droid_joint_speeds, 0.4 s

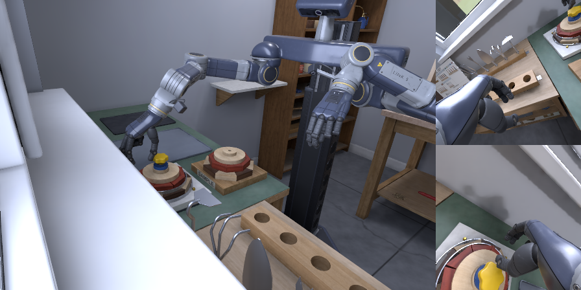R joints 25 95 -94 56 67 -67 55, 706 -204 141, 0 0 -100, 95 -31 0, 37, tips 24 28 123, 24 80 126, 7 80 126, -10 41 66, -22 39 60. L joints 59 94 -59 124 77 -97 61, 413 192 234, 0 0 -100, -100 0 0, 30, tips 15 -24 124, 24 -69 125, 7 -70 125, -10 -40 66, -22 -39 59. Torso joints 482. Base. Camera 1124 443 533, -69 -59 -42, -66 75 4

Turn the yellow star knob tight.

[0.14, 0.03, -0.01, 0.34, 0.01, 0.03, 0.03, 0.45, -0.024, -0.024, 0.000, 0.000, 0.000, 0.000, 0.000, 0.000, 0.000, 0.000, 0.000, 0.000, 0.000, 0.000, 0.000, 0.01, -0.01, -0.01, 0.00, -0.01, 0.01, -0.01, 0.68, 0.000, 0.000, 0.000, 0.000, 0.000, 0.000, 0.000, 0.000, 0.000, 0.000, 0.000, 0.000, 0.000, 0.000, 0.000, 0.001, 0.000, -0.001, -0.005]
